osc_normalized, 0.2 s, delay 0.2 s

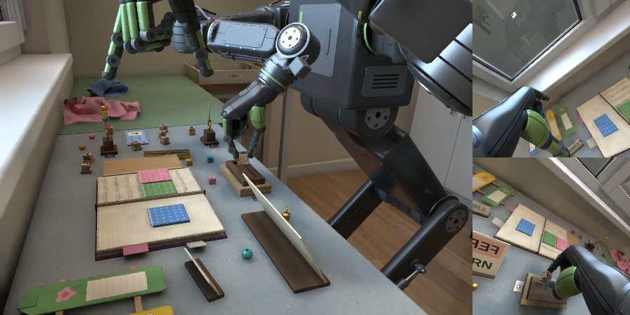R 309 116 84, -4 2 -100, 96 -28 -4, 3, tips 15 34 124, 16 59 125, 6 45 63, -10 42 56, -22 42 51. L 487 278 267, 0 0 -100, -100 0 0, 72, tips 15 12 123, 16 -105 124, 6 -43 74, -10 -40 66, -22 -39 60. Base. Camera 556 735 330, -33 -87 -36, -94 34 2

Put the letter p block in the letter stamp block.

[-0.022, -0.044, 0.011, 0.016, 0.017, -0.400, 1.00, 0.000, 0.000, 0.000, 0.000, 0.000, 0.000, 0.000, 0.000, 0.000, 0.000, 0.000, 0.000, 0.000, 0.000, 0.000, 0.000, 0.000, 0.000, 0.000, 0.000, 0.000, -0.49, 0.000, 0.000, 0.000, 0.000, 0.000, 0.000, 0.000, 0.000, 0.000, 0.000, 0.000, 0.000, 0.000, 0.000, 0.000, 0.000, 0.000, 0.000]
